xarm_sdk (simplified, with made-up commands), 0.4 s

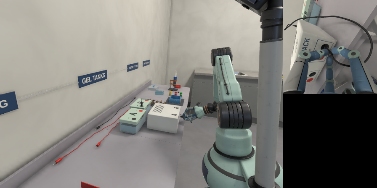R 170 -404 47, 86 -8 -50, -49 9 -87, 14, tips 0 -13 143, 15 5 144, -15 7 144. Base. Camera 163 737 542, 28 -91 -29, -95 -31 3
arm.set_servo_cartesian([169.9, -403.6, 46.9, -119.9, 2.2, -96.7])
arm.set_gripper_position(84)
arm.move_thumb(0.0, -12.7, 142.9)
arm.move_index(14.9, 5.1, 144.4)
arm.move_middle(-14.9, 7.2, 144.2)
base.move(0.0, 0.0, 0.0)

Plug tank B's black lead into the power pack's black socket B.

arm.set_servo_cartesian([152.4, -403.5, 46.1, -106.9, 2.9, -91.4])
arm.set_gripper_position(135)
arm.move_thumb(0.0, -19.4, 145.9)
arm.move_index(17.6, 9.2, 146.3)
arm.move_middle(-17.2, 9.5, 146.1)
